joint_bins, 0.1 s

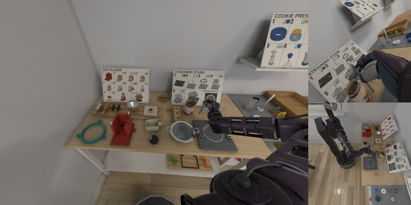R joints 45 94 -86 114 -20 -64 -154, 438 -516 1015, 96 -5 -27, -6 -100 -1, 6, tips 13 28 104, 20 47 105, 6 47 105, -8 36 47, -18 35 43. Torso joints 711. Base. Head -23 42. Camera 127 -37 1439, 68 -29 -67, -39 -92 0

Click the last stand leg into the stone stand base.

125 138 121 131 121 128 140 0 128 128 128 128 128 128 128 128 128 128 128 128 128 128 128 128 128 128 128 128 128
